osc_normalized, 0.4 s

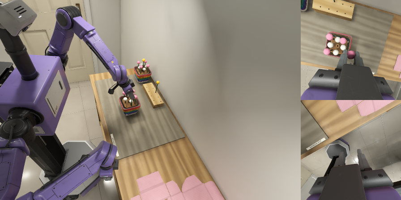R 408 -344 191, 0 0 -100, 2 -100 0, 40. L 506 96 243, 34 14 -93, 37 -93 0, 24. Base. Camera 485 -606 989, 13 66 -74, 99 -7 12

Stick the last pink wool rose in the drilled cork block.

[0.000, 0.000, 0.000, 0.000, 0.000, 0.000, 0.14, -0.070, 0.068, -0.054, 0.001, 0.000, -0.010, 0.54, 0.000, 0.000, 0.000]
